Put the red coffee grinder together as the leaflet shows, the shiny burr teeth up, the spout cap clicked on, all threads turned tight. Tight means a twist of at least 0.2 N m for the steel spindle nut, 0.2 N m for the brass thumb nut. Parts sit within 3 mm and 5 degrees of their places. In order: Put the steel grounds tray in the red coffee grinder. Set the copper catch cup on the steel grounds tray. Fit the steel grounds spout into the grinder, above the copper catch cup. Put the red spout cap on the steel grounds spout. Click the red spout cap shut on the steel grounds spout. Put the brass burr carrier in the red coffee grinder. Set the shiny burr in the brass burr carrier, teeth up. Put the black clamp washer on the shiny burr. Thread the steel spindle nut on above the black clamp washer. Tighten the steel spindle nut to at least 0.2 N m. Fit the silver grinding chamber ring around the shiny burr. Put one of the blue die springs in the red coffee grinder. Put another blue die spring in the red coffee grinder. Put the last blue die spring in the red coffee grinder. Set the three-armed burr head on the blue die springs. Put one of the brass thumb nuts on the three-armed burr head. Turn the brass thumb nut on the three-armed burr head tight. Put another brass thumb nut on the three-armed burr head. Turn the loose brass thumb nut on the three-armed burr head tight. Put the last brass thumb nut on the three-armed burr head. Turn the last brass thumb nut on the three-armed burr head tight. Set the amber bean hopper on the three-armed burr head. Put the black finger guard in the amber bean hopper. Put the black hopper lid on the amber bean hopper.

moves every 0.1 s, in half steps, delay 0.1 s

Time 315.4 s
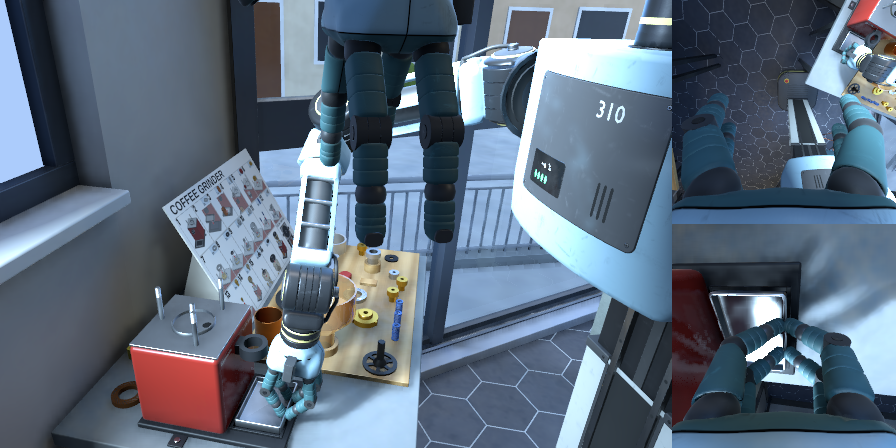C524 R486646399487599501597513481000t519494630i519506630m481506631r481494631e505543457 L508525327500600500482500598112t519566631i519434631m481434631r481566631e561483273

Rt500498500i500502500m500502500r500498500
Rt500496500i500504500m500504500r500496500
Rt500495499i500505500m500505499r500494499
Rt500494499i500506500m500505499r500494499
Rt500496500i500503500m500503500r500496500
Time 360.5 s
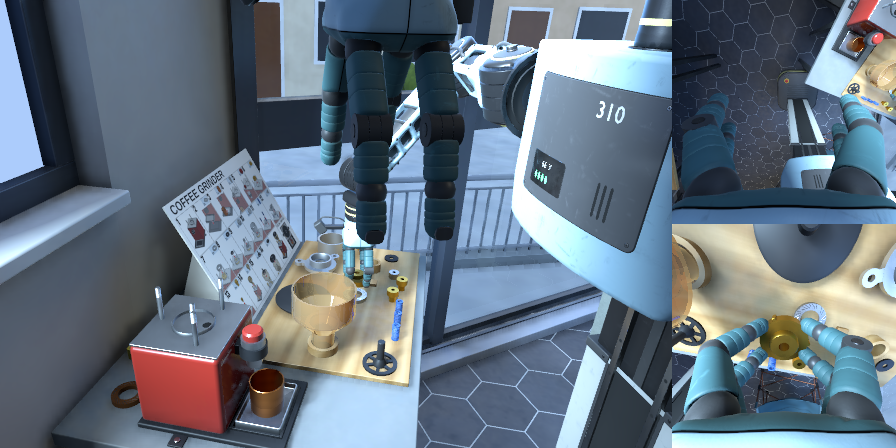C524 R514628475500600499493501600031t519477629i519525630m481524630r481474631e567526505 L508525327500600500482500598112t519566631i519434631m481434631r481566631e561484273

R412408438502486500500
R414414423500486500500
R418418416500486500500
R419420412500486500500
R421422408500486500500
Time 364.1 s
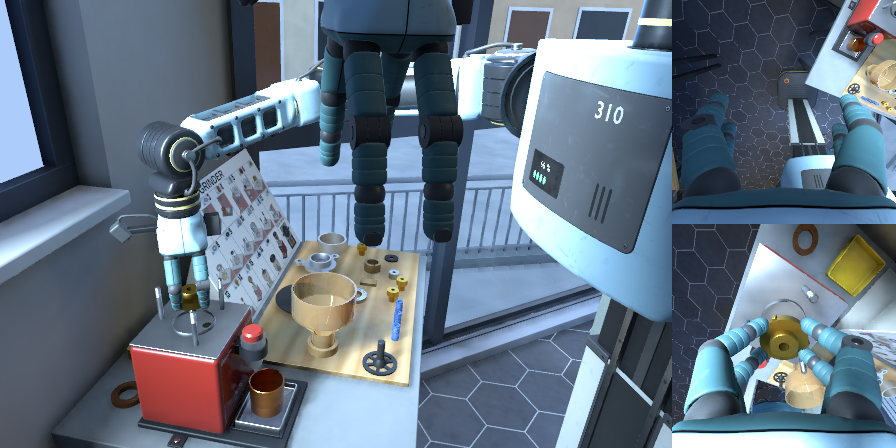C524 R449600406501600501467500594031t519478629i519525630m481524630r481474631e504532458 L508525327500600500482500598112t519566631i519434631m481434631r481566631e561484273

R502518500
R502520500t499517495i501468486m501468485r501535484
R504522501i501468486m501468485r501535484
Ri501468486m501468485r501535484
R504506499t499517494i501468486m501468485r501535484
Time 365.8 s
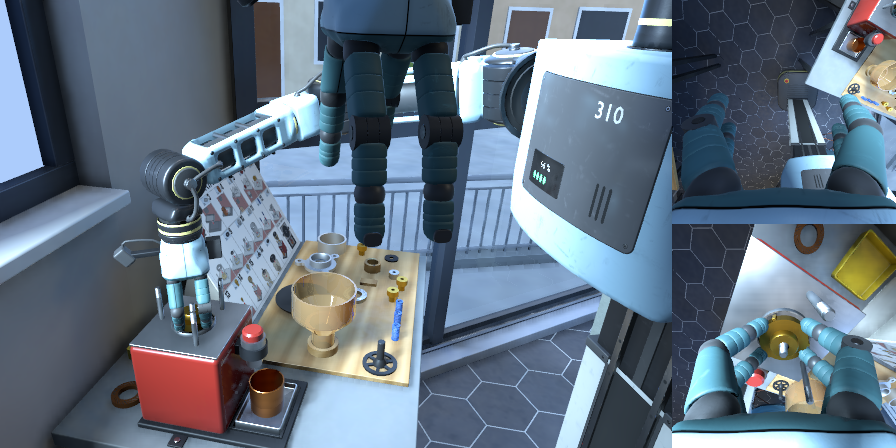C524 R449609406501600501467500594032t519477630i519525630m481525631r481473631e504536456 L508525327500600500482500598112t519566631i519434631m481434631r481566631e561484273

Rt500497500i500504500m500504500r500497500
hold
Rt500498500m500502500
Rr500501500
hold
Rt499499500
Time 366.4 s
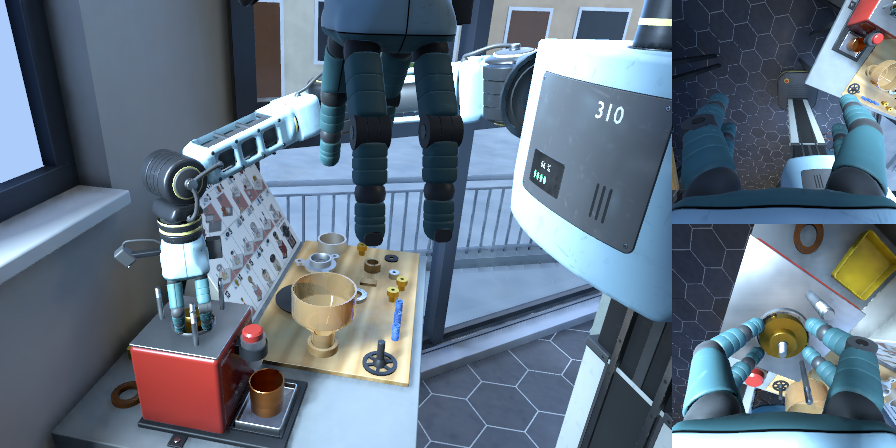C524 R449609406501600501467500594041t519472630i519530630m481529631r481469631e504536456 L508525327500600500482500598112t519566631i519434631m481434631r481566631e561484273

hold
Rt500499500
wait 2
R502472502
R502446502
R502434500t500499501i500501500m500501500
R504440499t500498501r500499500
R504460499m500502500
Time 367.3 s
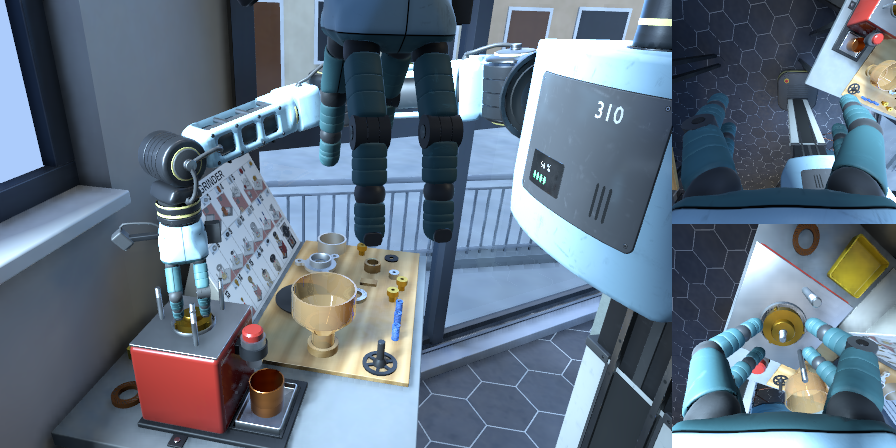C524 R449601406501600500467500594043t519471630i519530630m481530631r481470631e504534458 L508525327500600500482500598112t519566631i519434631m481434631r481566631e561484273

Ri500501501
Rt500499501
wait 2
Rm500500501
Rt499498500i500502500m500502501r500498501
Rt499490502i500510502m500510503r500489503
Rt500478502i500523502m500522502r500477502
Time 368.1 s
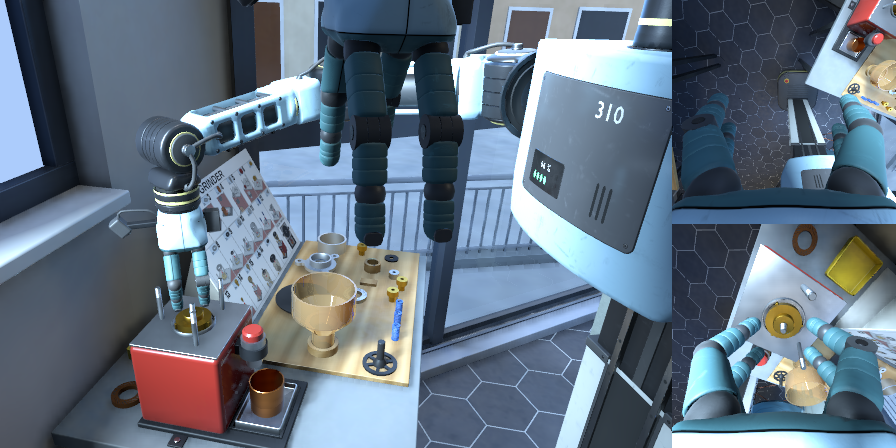C524 R449598406501600501467500594047t519468631i519531631m481532631r481468631e504532458 L508525327500600500482500598112t519566631i519434631m481434631r481566631e561484273

Rt500474500i500530500m500529500r500471500
Rt500476498i500526498m500526498r500475498
hold
Ri500507498r500493498
hold
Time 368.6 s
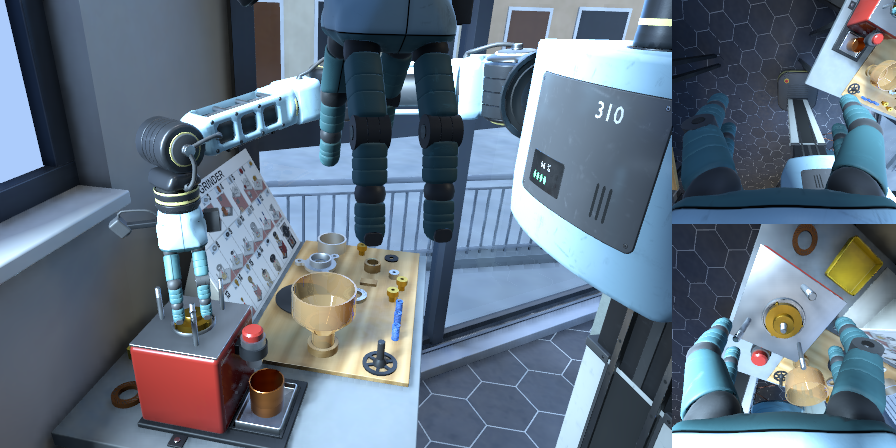C524 R449598406501600501467500594112t518436632i519564632m481564632r481437632e504532458 L508525327500600500482500598112t519566631i519434631m481434631r481566631e561484273

hold
R513470512t500512500i500488500m500488500r500511500
R524446528500496500500r500512500
R548448556t500510499i500489500m500490499r500511500
R569470582500494500500t500509499i500490499m500491499r500510499
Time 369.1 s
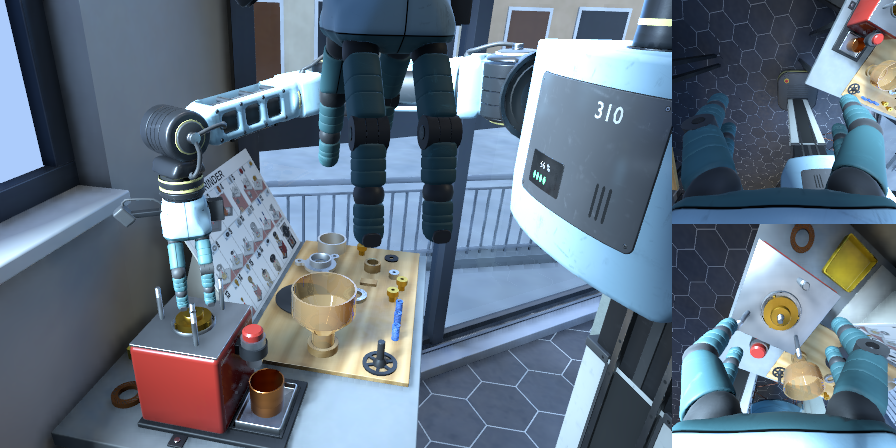C524 R451593409501600501466500594095t518445632i519556632m481556632r481444632e505530461 L508525326500600500482500598112t519566631i519434631m481434631r481566631e561484273

R584502598500492498500t500511498i500489499m500490499r500511499
R590524605500492498500t500512493i500489494m500489495r500511494
R592538604500492498500t500511489i500488488m500488489r500512488
R591542602500494498500t500506491i500494491m500493491r500506491
R591544600500494498500t500503494i500496493m500494492r500505493
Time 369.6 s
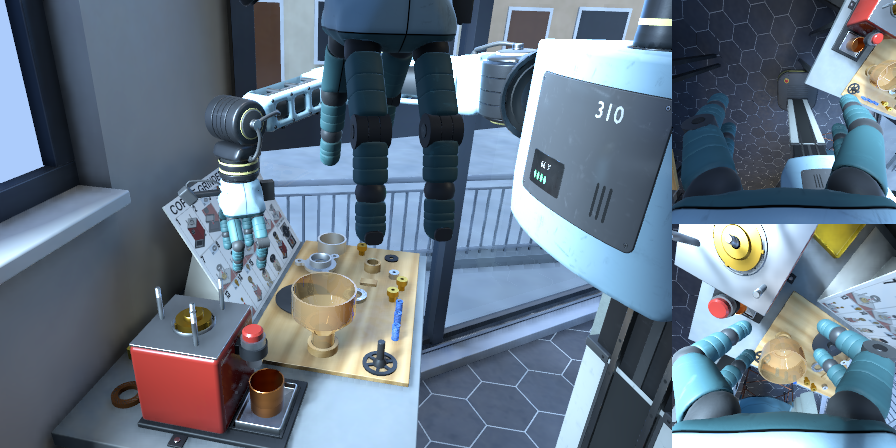C524 R468595429500600500461500592061t518462623i519539624m481540625r481461624e518529482 L508525327500600500482500598112t519566631i519434631m481434631r481566631e561484273

R591544600500492498500t500505499i500491499m500491499r500509499
R593542600500492498500t500500499i500499498m500498498r500501498
R593540600500492498500
R593540600500494500500t500498499
R593542600502494500500
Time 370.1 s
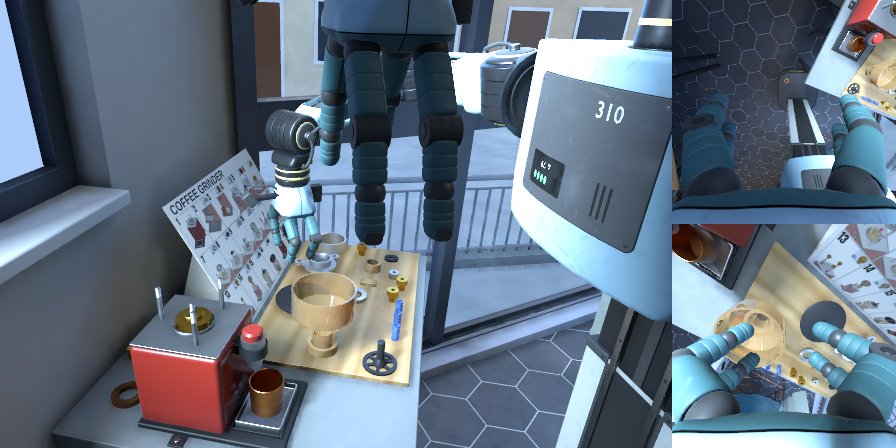C524 R486604451500600500456500590056t519464619i519536620m481536620r481464620e540529498 L508525327500600500482500598112t519566631i519434631m481434631r481566631e561484273

R591544598502494500500m500501499
R590548594500494498500e603484518 Le500500500
R587558591500492498500
R582568586500492500500
R575584579502492500500
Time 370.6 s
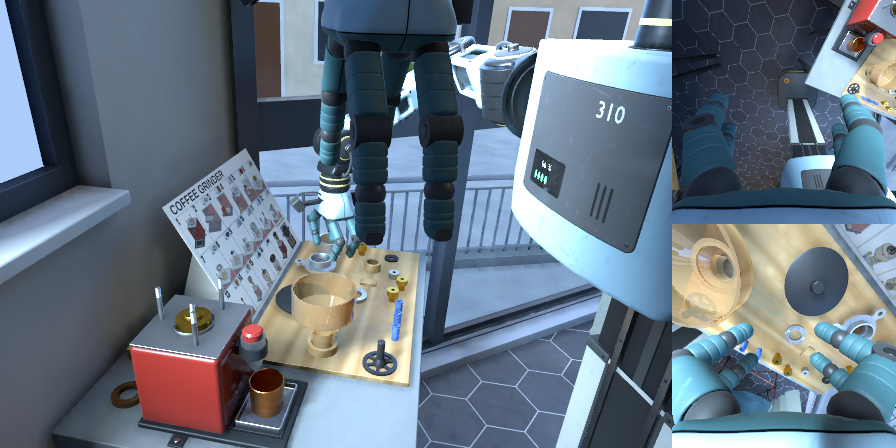C524 R503613470500600499453501588057t519463619i519537619m481537619r481463619e563526504 L508525327500600500482500598112t519566631i519434631m481434631r481566631e561484273

R565596569500494500500
R551608551
R538612535500496500500
R522600520
R512578510
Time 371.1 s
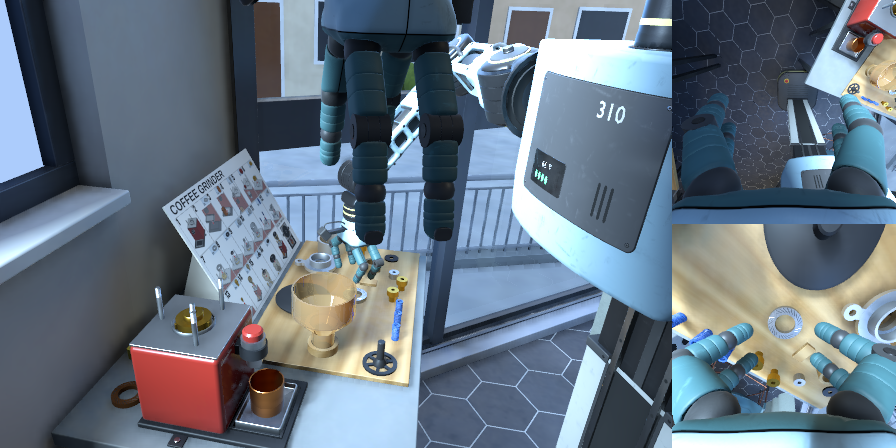C524 R515637484501600499449501586057t519463619i519537619m481537619r481463619e565525504 L508525327500600500482500598112t519566631i519434631m481434631r481566631e561484273

R507546503
hold
hold
R502498498
hold
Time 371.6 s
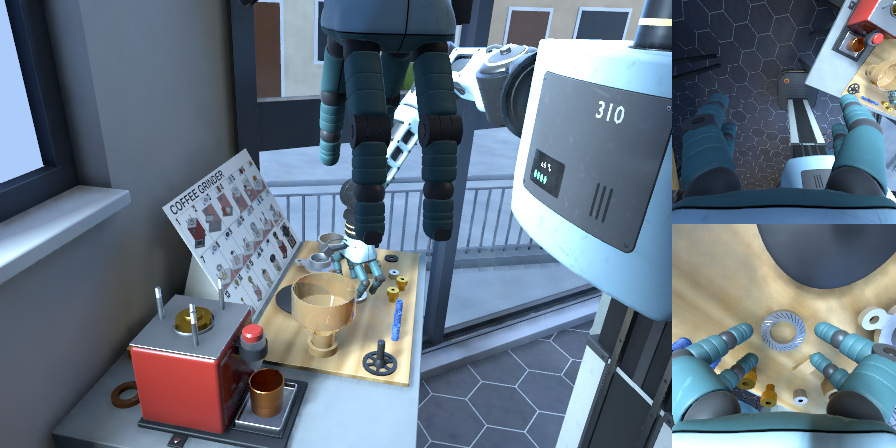C524 R516645485500600499448501586057t519463619i519537619m481537619r481463619e558528504 L508525327500600500482500598112t519566631i519434631m481434631r481566631e561484273

hold
hold
hold
R501498496
hold
hold
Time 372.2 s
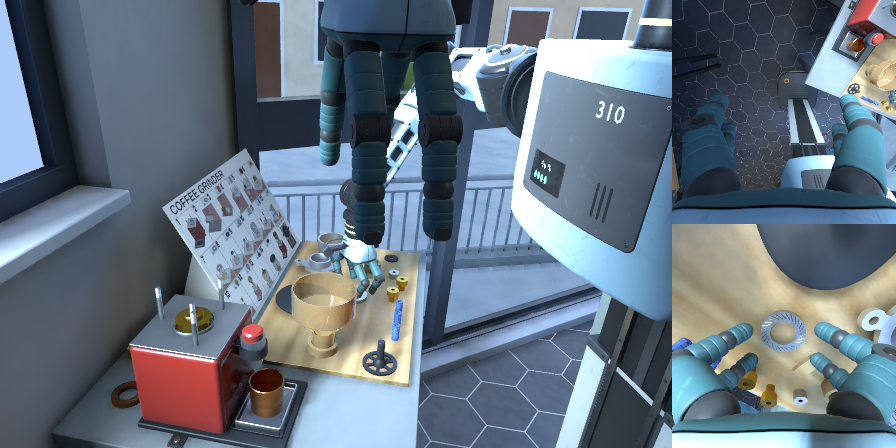C524 R516645485500600499448501586057t519463619i519537619m481537619r481463619e558528504 L508525327500600500482500598112t519566631i519434631m481434631r481566631e561484273

hold
hold
R502512498
R502526498
R502536498
R500534498502500502500
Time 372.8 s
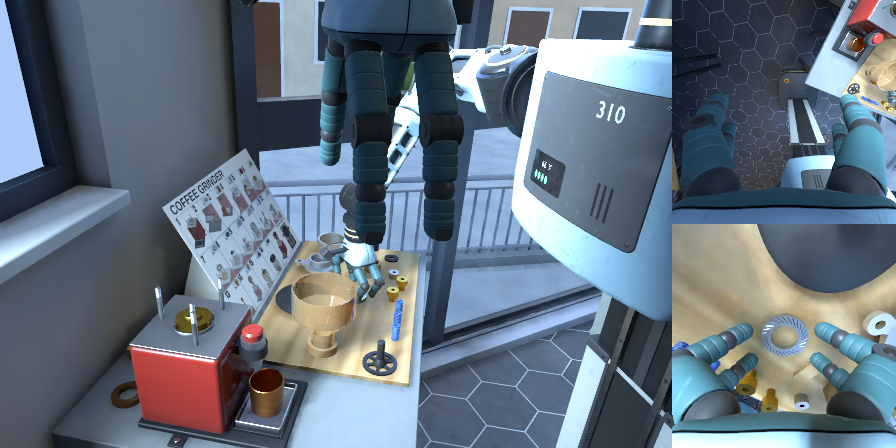C524 R516647485501600499448501586057t519463619i519537619m481537619r481463619e556529503 L508525327500600500482500598112t519566631i519434631m481434631r481566631e561484273

R502522498
hold
Rt500508494i500491493m500492493r500509493
R502504500t500512491i500488491m500488491r500512491
Ri500489491m500489491r500511491
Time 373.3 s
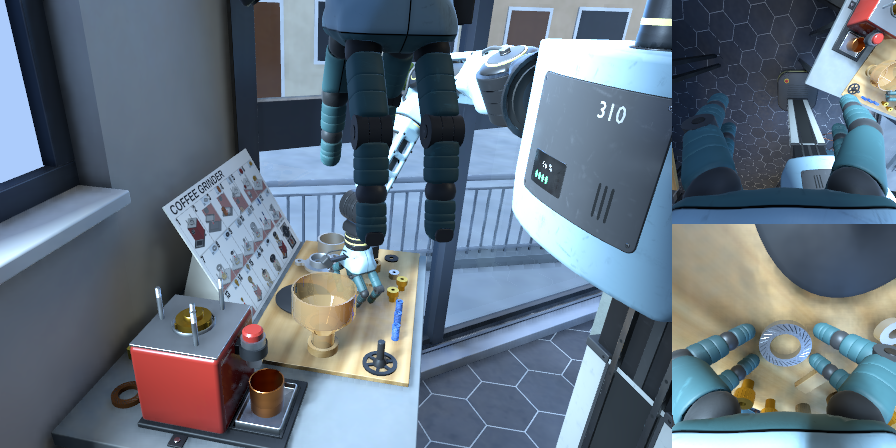C524 R516651484500600500448500586048t519468616i519533616m481532616r481468616e553531503 L508525327500600500482500598112t519566631i519434631m481434631r481566631e561484273

Rt500509495i500491495m500491495r500509495
Rt500510499i500490498m500501501r500510498
Rt500499500i500497500m500499500r500500499
R502500500t500502497i500494496m500493496r500505496
Ri500493495m500491495r500505496
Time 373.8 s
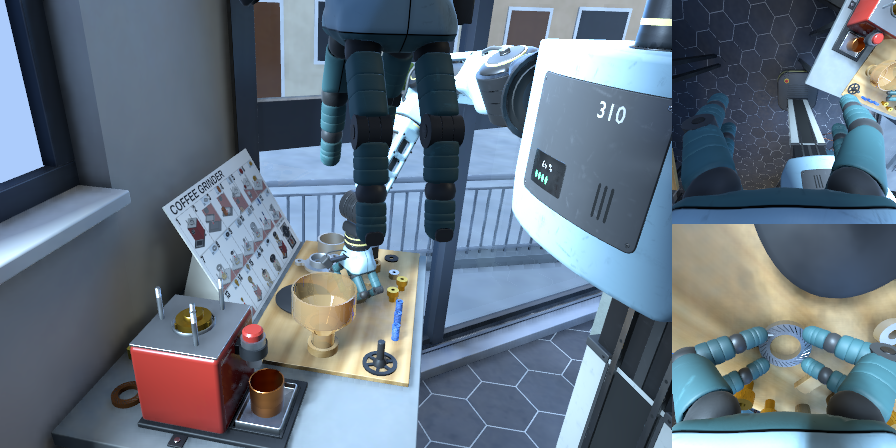C524 R516651484500600500448499586030t519477610i519524611m481525610r481477610e553531503 L508525327500600500482500598112t519566631i519434631m481434631r481566631e561484273

Rt500505497i500492495m500491496r500508496
Rr500509496
R502496500t500506497m500491495r500510495
Rt500507497i500491495m500490495r500511495
R502492500i500490495m500489495
R502486498t500507496i500489494m500488494r500512494
R502480498
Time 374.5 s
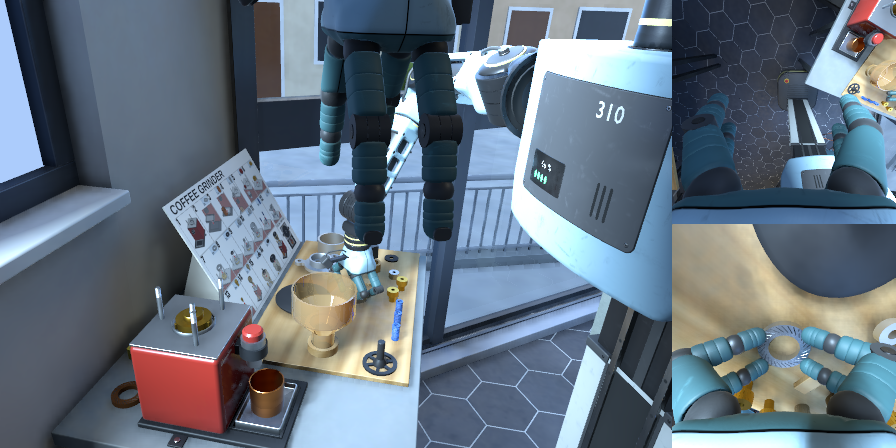C524 R516651485500600500448500586030t519477609i519523610m481524610r481476609e553531503 L508525327500600500482500598112t519566631i519434631m481434631r481566631e561484273

R502476498t500508496i500488493m500487493r500513493
R502474500t500509495i500487492m500486492r500514492
R502480498
hold
hold
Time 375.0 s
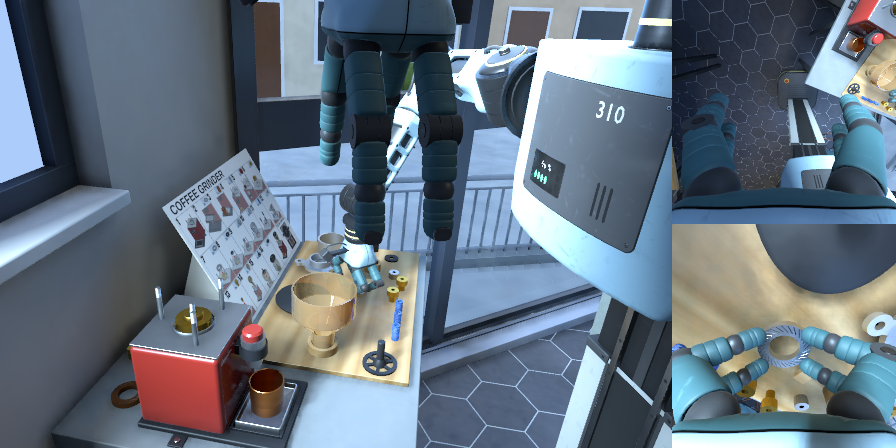C524 R516647485500600500448500586030t519477609i519523610m481524610r481476610e556529503 L508525327500600500482500598112t519566631i519434631m481434631r481566631e561484273

hold
R499468494500502500500
R492436489500504500500
R481412477500506500500
R471406465500508500500
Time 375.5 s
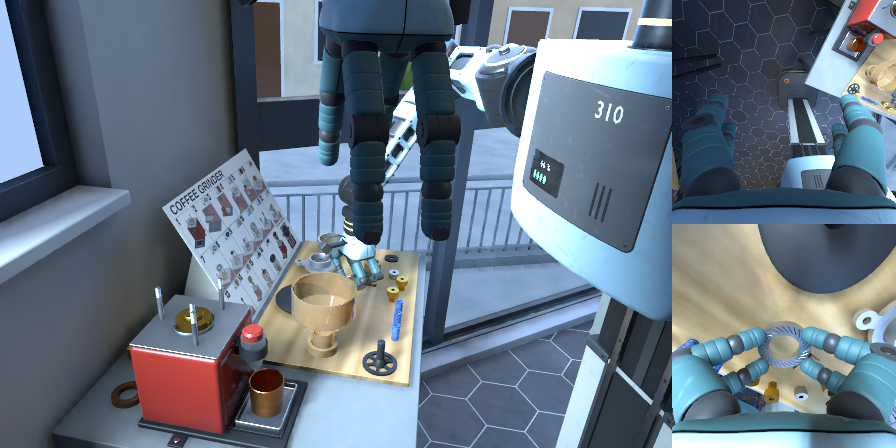C524 R515640484500600500449500586030t519477609i519523610m481524610r481476610e559528504 L508525327500600500482500598112t519566631i519434631m481434631r481566631e561484273

R461410455500508500500
R451416447500508500500
R443424440500508498500
R441428436500508498500
R438434433500508500500
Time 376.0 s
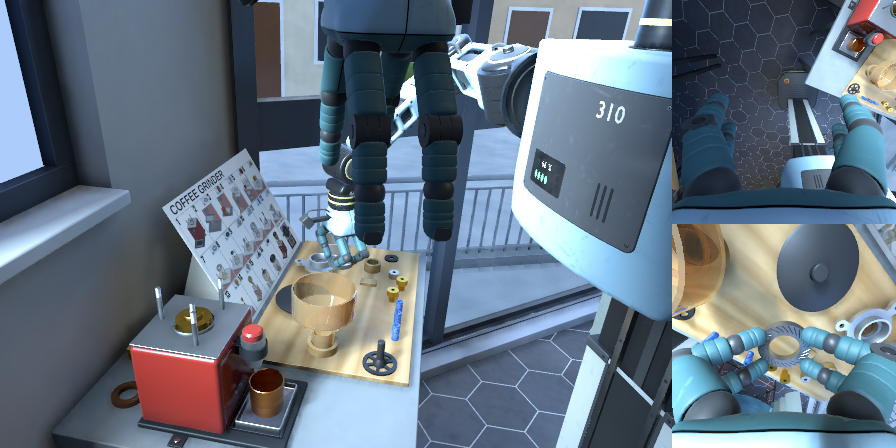C524 R505623474500600500455500589030t519477609i519523610m481524610r481476610e562525504 L508525327500600500482500598112t519566631i519434631m481434631r481566631e561484273

R437438431500506500500
R435444429500506500500
R435446427500508500500
R432448426500508500500
R432450426500508500500e417508473
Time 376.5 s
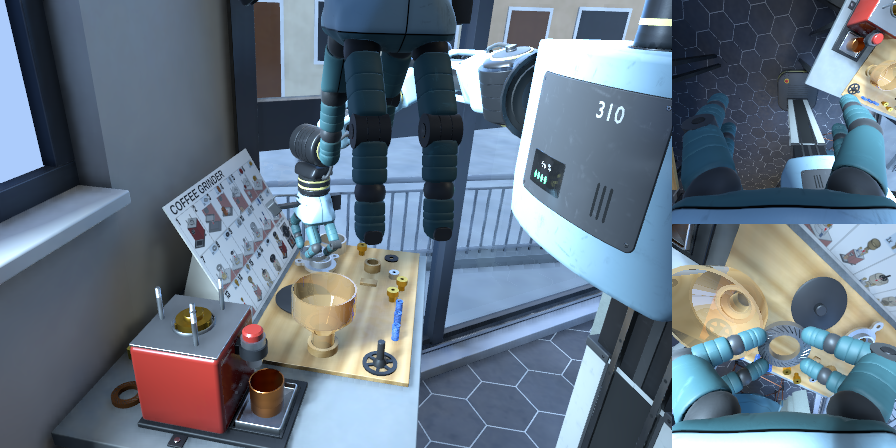C524 R492610459500600500460500591030t519477609i519523610m481524610r481476610e550528502 L508525327500600500482500598112t519566631i519434631m481434631r481566631e561483273

R432452426502506500500e414502466
R432454426502508500500
R432456424
R432456422500508502500
R431458420
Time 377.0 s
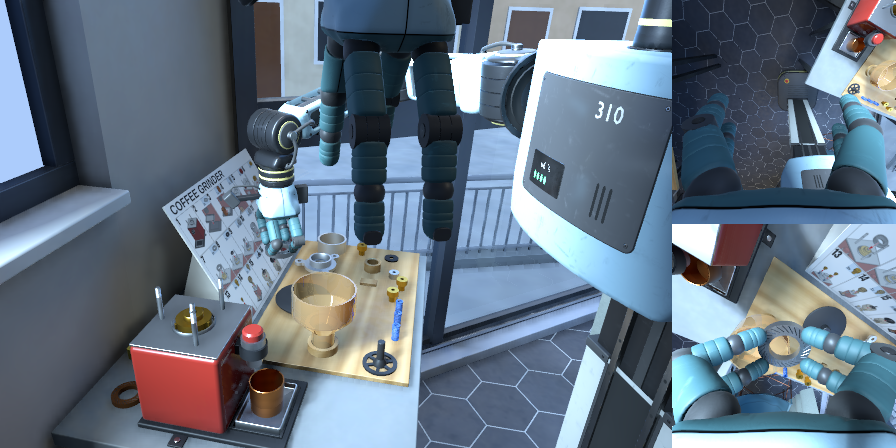C524 R478602445501600501464499593030t519477609i519523610m481524610r481476610e533529494 L508525327500600500482500598112t519566631i519434631m481434631r481566631e561484273

R433462419500506502500
R433468417
R432474415
R434484413
R436494413
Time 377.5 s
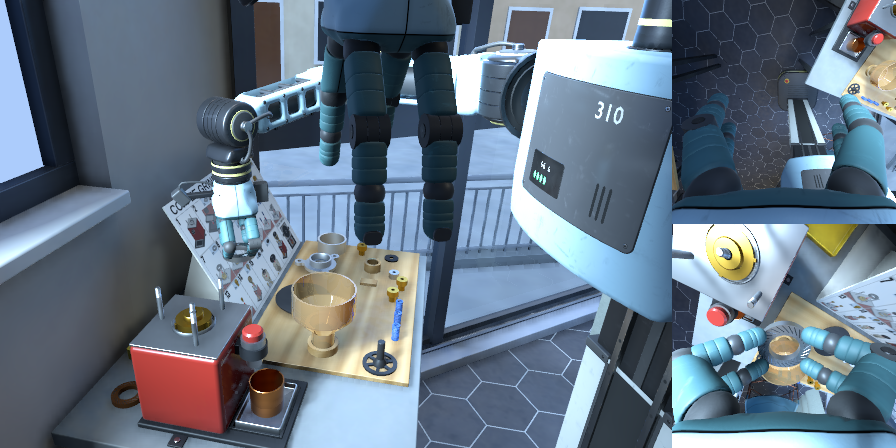C524 R462594426501600501467499595030t519477609i519523610m481524610r481476610e516529481 L508525327500600500482500598112t519566631i519434631m481434631r481566631e561484273

R440510412t500508496m500485491r500514491
R447524415
R458538431
R470550451
R485556474
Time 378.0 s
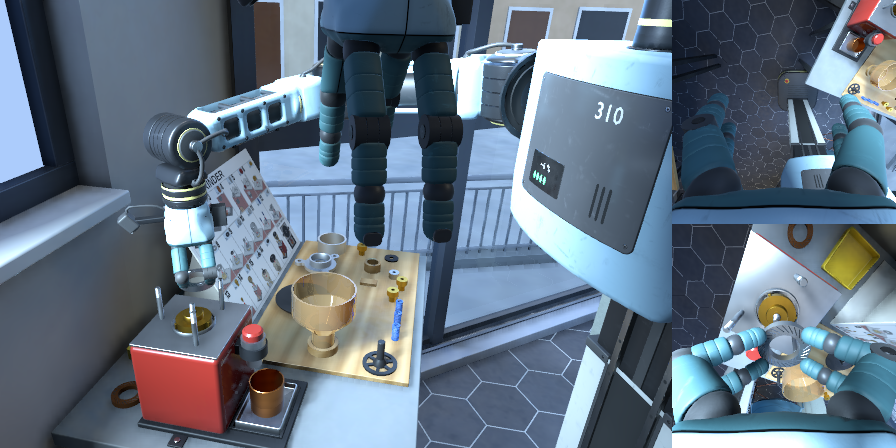C524 R450598408502600502468499595030t519477609i519523610m481524610r481476610e505531462 L508525327500600500482500598112t519566631i519434631m481434631r481566631e561484273

R494552489
R502538500
hold
hold
hold
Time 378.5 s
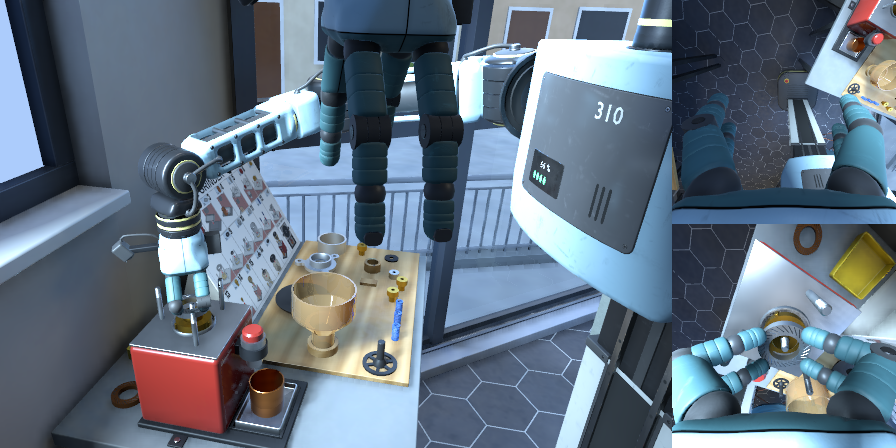C524 R449607406501600501467499595030t519477609i519523610m481524610r481476610e504536456 L508525327500600500482500598112t519566631i519434631m481434631r481566631e561484273

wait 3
R502498502
hold
hold
R504504501
R504510501
R504518501
R502518502
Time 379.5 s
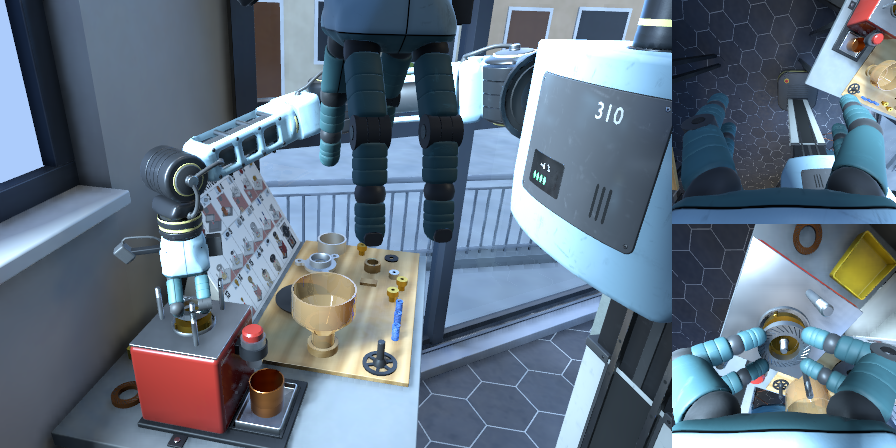C524 R449608406501600501467499595030t519477609i519523610m481524610r481476610e504536457 L508525327500600500482500598112t519566631i519434631m481434631r481566631e561484273

R502514502
R502506500498500500500
hold
hold
hold
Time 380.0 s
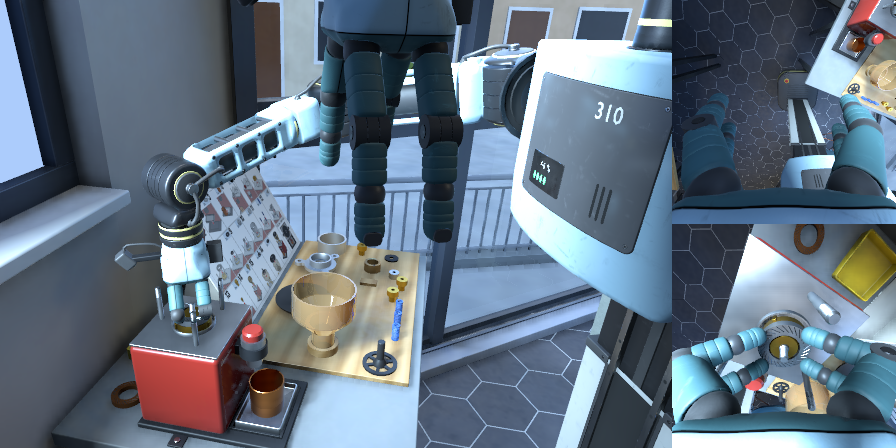C524 R449610406501600501467500595030t519477609i519523610m481524610r481476610e504537456 L508525327500600500482500598112t519566631i519434631m481434631r481566631e561484273

Rt500504499i500493497m500492496r500508496
Rt500499500i500499500m500499500r500499500
Rt500498500i500502500m500501501r500498500
Rt500497501i500504501m500503502r500497501
Rt500492506i500509506m500510508r500492506
Rm500507505
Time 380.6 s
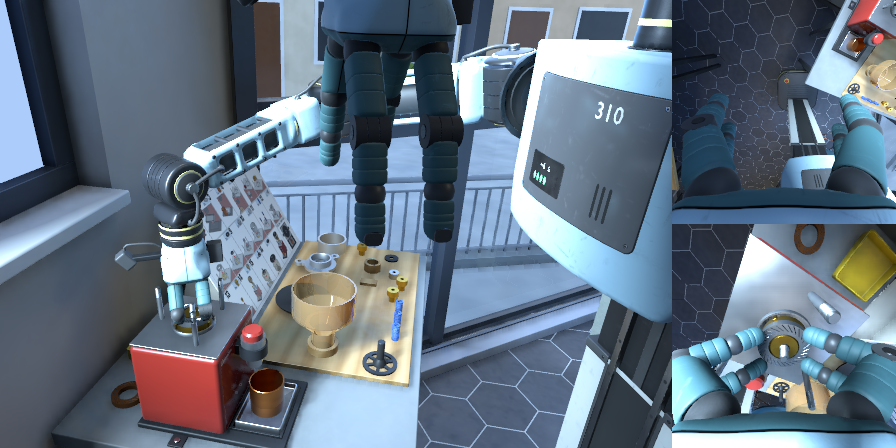C524 R449610406501600501467500595035t519475610i519525610m481526611r481474610e504537456 L508525327500600500482500598112t519566631i519434631m481434631r481566631e561484273

hold
hold
Rt500499501
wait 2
R502472502
R504446501t500505496i500495496m500495496r500505496
R507428505t500505498i500492497m500492497r500508497e501462516
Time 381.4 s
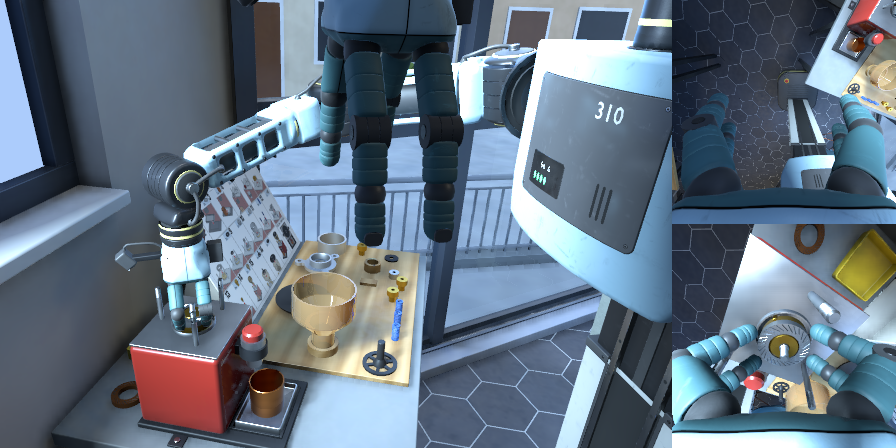C524 R449610406501600501467500595048t519468616i519532616m481532616r481468616e504537457 L508525327500600500482500598112t519566631i519434631m481434631r481566631e561484273

R515428515t500504496i500496496m500496496r500504496
R535448544t500506497i500491496m500491496r500509496
R557468572t500512493i500483490m500483490r500518490
R576488595t500499500i500502500m500502500r500498500
R584498606
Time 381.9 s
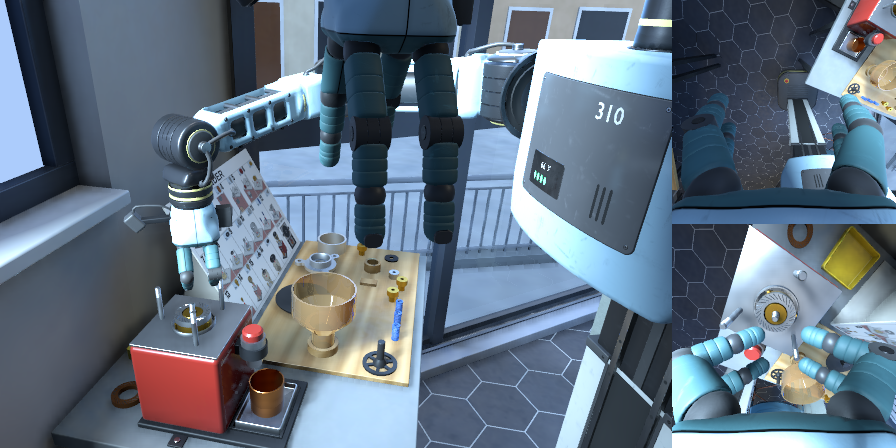C524 R453597412500600501467499595026t519478610i519520609m481520609r481480609e507530466 L508525326500600500482500598112t519566631i519434631m481434631r481566631e561484273

R589504609
R589508609
R589512609502502498500
R586518607502504498500
R586524607502508498500
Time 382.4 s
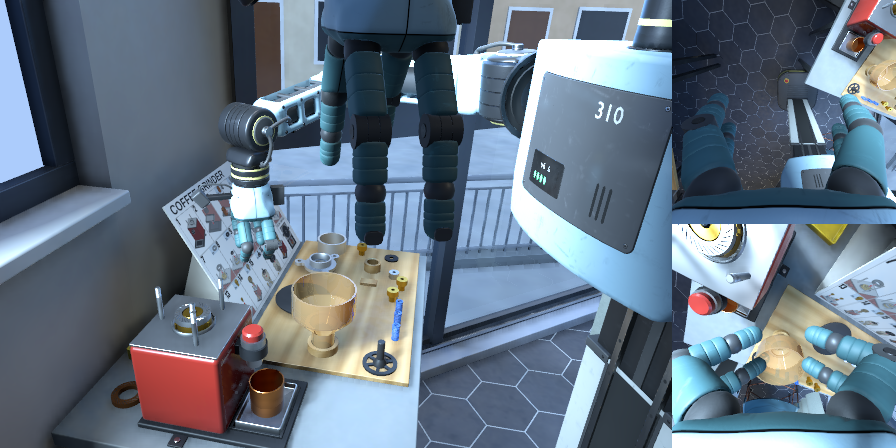C524 R471598435499600500468499595037t519473611i519527611m481526611r481473611e524529488 L508525327500600500482500598112t519566631i519434631m481434631r481566631e561484273

R586528607500512498500
R586532607500514498500
R584536606500516498500
R584538604502516498500
R581542602502516498500
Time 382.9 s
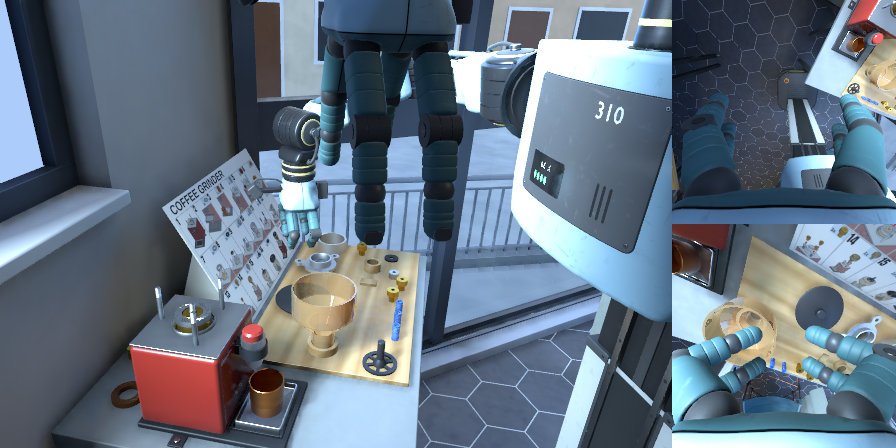C524 R488604458500600500475500597037t519473611i519527611m481527611r481473611e548528501 L508525327500600500482500598112t519566631i519434631m481434631r481566631e561484273

R581544602502514498500
R579546601500514500500e589484509
R579548601500514500500e582486502
R579552601500516500500e577488499
R579554601502516500500
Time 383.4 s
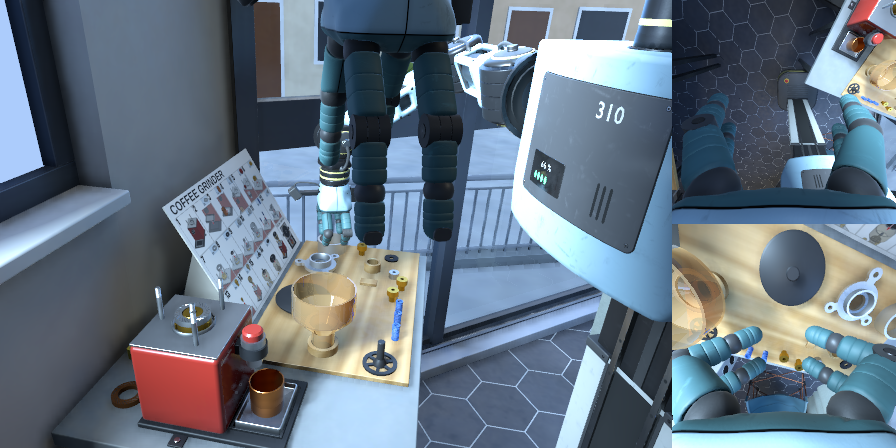C524 R504614480500600500486500599037t519473611i519527611m481527611r481473611e568524505 L508525327500600500482500598112t519566631i519434631m481434631r481566631e561484273

R579554599502516500500
R577556599502514500500
R576556597500514500500
R577556599500514502500e522498496
R577556599500514502500e518508498
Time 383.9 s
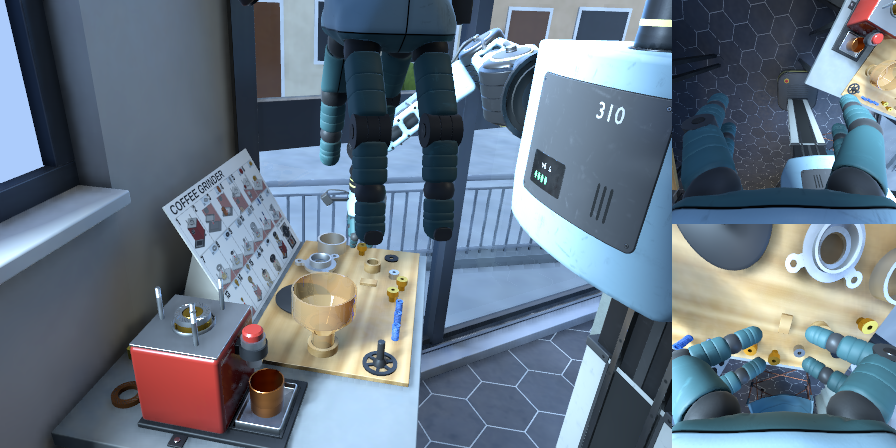C524 R518625499501600500496500600037t519473611i519527611m481527611r481473611e578522504 L508525327500600500482500598112t519566631i519434631m481434631r481566631e561484273

R577556599502516502500e512510498
R576558597502514502500e500518502
R573560594502514500500e491524504
R566556587502512500500
R552554565
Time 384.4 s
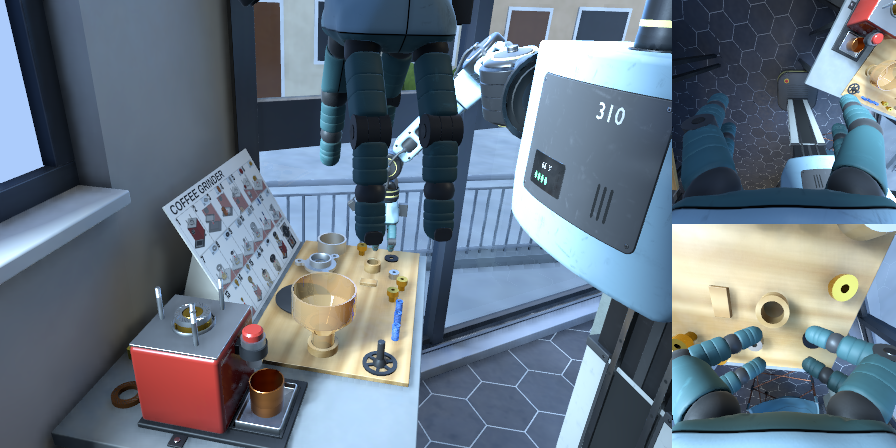C524 R535639522500600499508501600037t519473611i519527611m481527611r481473611e580525504 L508525327500600500482500598112t519566631i519434631m481434631r481566631e561484273

R533546542e464520503
R518530521e466514505
hold
hold
hold
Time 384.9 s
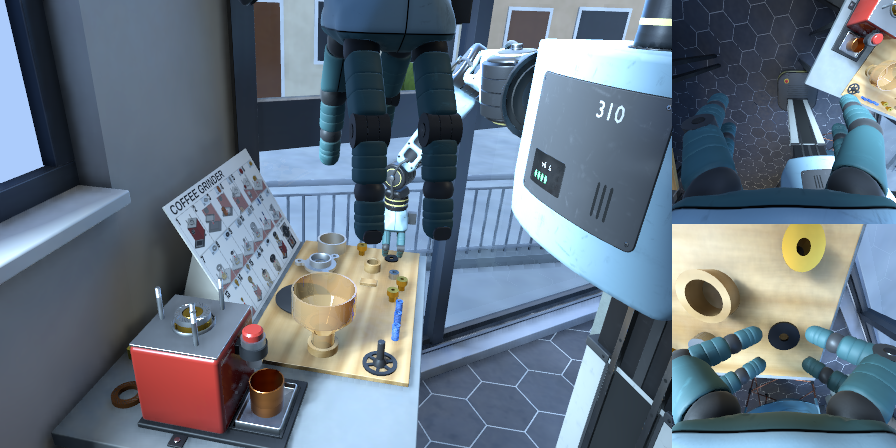C524 R542647532500600499511501599037t519473611i519527611m481527611r481473611e574529504 L508525327500600500482500598112t519566631i519434631m481434631r481566631e561484273

hold
hold
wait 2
R499498496
hold
hold
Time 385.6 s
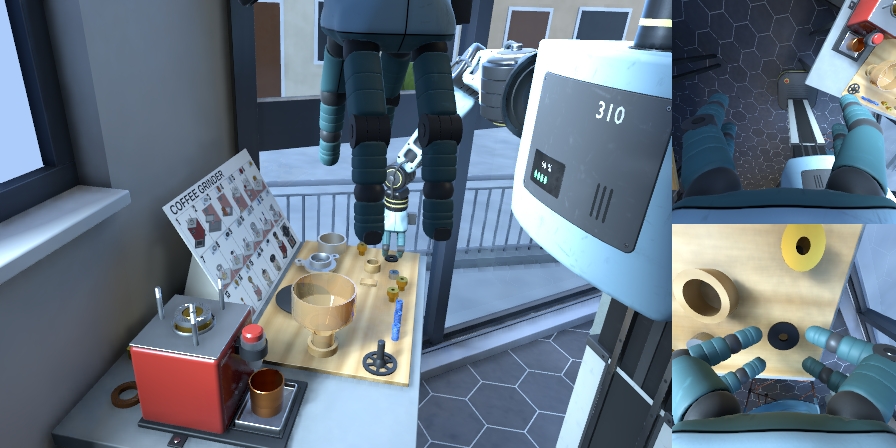C524 R542648532500600500511500599037t519473611i519527611m481527611r481473611e574529504 L508525327500600500482500598112t519566631i519434631m481434631r481566631e561484273

hold
R502510498e478502502
R502520498e458502502
R504528497e439502502
R504528497e435506501
R504520499e451506499
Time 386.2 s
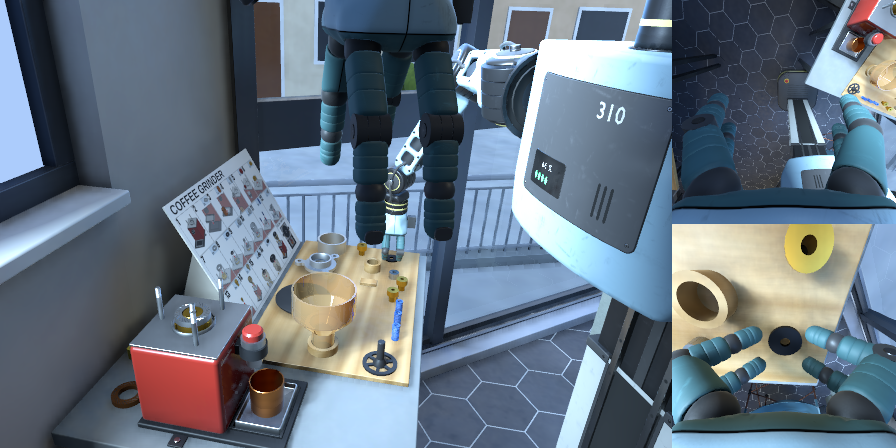C524 R541650531500600500511500599037t519473611i519527611m481527611r481473611e569529504 L508525327500600500482500598112t519566631i519434631m481434631r481566631e561484273

hold
Rt500503498i500497498m500497498r500503498
hold
R502504500t500503498r500503498
Rt500504500i500495500m500495500r500504500
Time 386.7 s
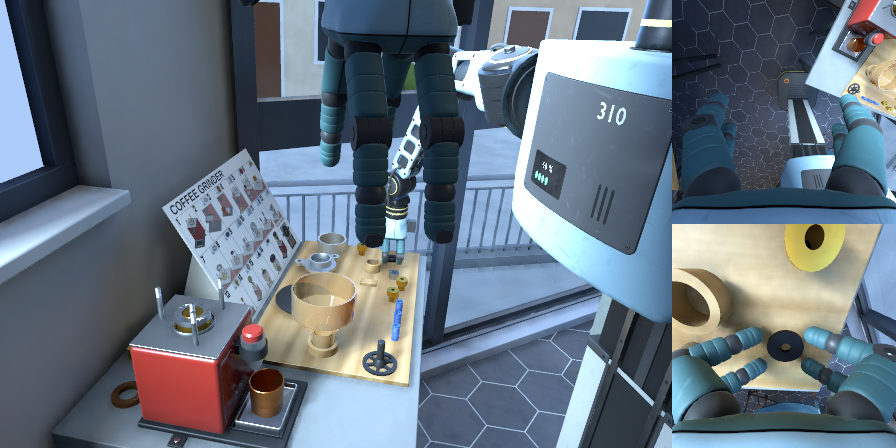C524 R542653531500600500511500599035t519475610i519525610m481525610r481474610e563529504 L508525327500600500482500598112t519566631i519434631m481434631r481566631e561484273

Rt500505500i500495500m500495500r500505500
Rt500505500i500495500m500495500r500505500
Rt500505500i500495500m500495500r500505500
Rt500505500i500495500m500495500r500505500
Rt500505500i500496500m500495500r500505500
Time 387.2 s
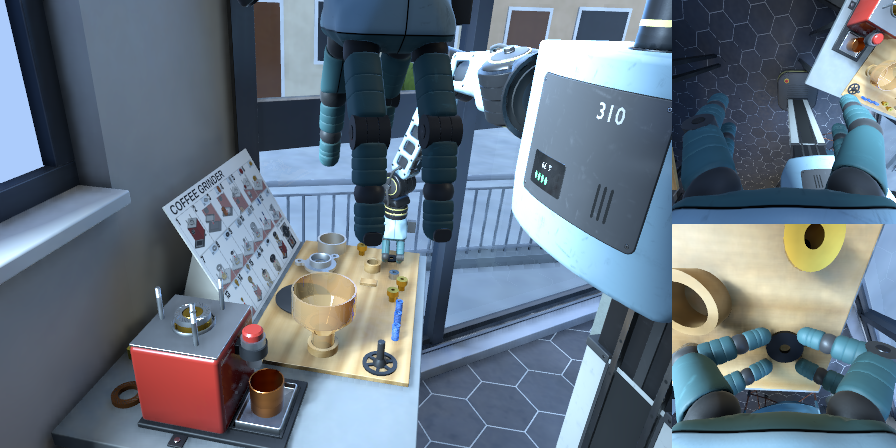C524 R542653531500600500511500599020t519482609i519519609m481518609r481481609e562530504 L508525327500600500482500598112t519566631i519434631m481434631r481566631e561484273

Rt500505500i500496500m500496500r500505500
Rt500504501i500496501m500496501r500504501
Rt500504501i500500501m500496501r500500501
Rt500505500m500495500
Rt500506499m500494499
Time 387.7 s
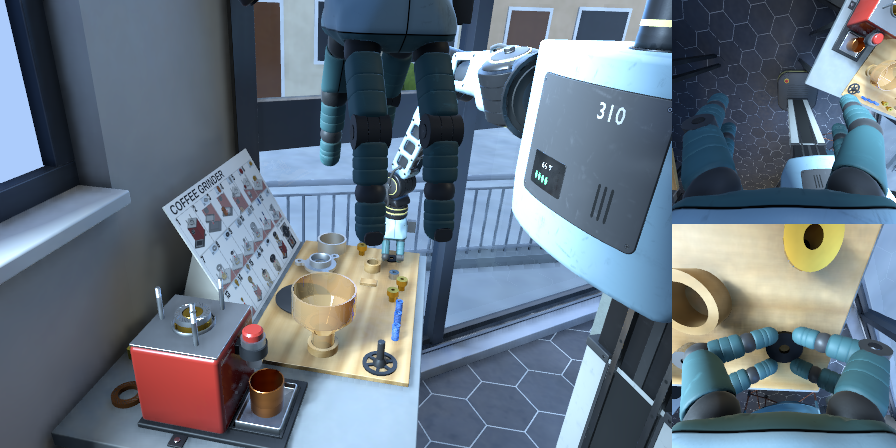C524 R542653531500600500511500599012t519488610i519515610m481514610r481486610e563529504 L508525327500600500482500598112t519566631i519434631m481434631r481566631e561484273

Rt500506499
Rt500507498
Rt500507498m500495498
Rt500507498m500498498
Rt500504496i500495497m500494496r500504497
Rt500506494i500491494m500490493r500508495
Rt500508493i500488492m500487491r500510493
R502494500
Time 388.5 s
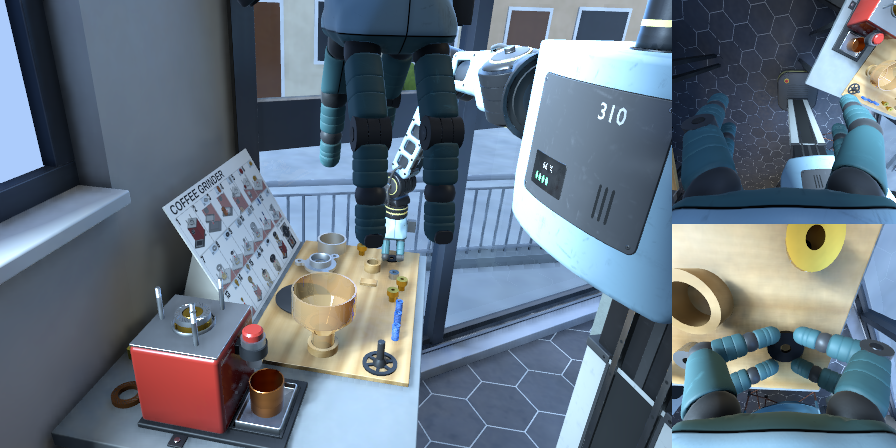C524 R542653531500600500511500599011t519489610i519516609m481515610r481487608e563529504 L508525326500600500482500598112t519566631i519434631m481434631r481566631e561484273

R502486500
R502476500
R502472500
R501478496
hold
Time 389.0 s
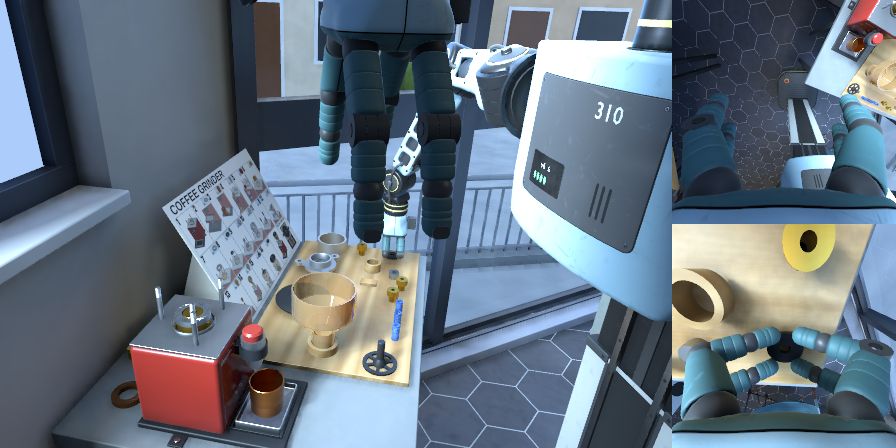C524 R542651531500600500511500599010t519489610i519515609m481514610r481486609e566527504 L508525327500600500482500598112t519566631i519434631m481434631r481566631e561484273

hold
R502498500
hold
hold
hold
